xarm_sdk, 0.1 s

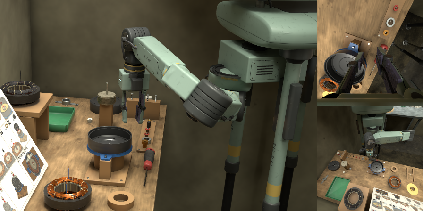R 515 -64 143, 1 0 -100, -100 5 -1, 32. Base. Camera 946 1387 768, -31 -88 -36, -95 31 6
arm.set_servo_cartesian([514.5, -64.0, 143.2, -179.7, -0.1, -92.6])
arm.set_gripper_position(228)
base.move(0.0, 0.0, 0.0)

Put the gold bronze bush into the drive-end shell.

arm.set_servo_cartesian([481.5, -89.0, 113.6, -179.9, -0.2, -103.0])
base.move(-0.1, 0.3, 0.0)
